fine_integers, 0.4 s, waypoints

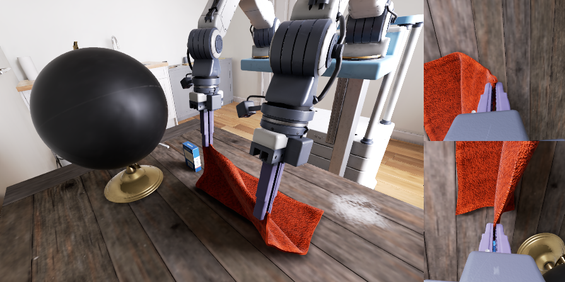R 812 27 125, 11 1 -99, 99 -1 11, 4. L 895 283 122, 27 0 -96, 96 0 27, 5. Camera 1092 426 381, -53 -71 -46, -77 63 -9
81152,2726,12532,21741,21638,1220,353,89545,28265,12172,20779,20697,2859,459

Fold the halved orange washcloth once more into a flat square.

80268,2544,11568,21808,21767,801,89,86081,28883,10633,21297,21191,2014,0
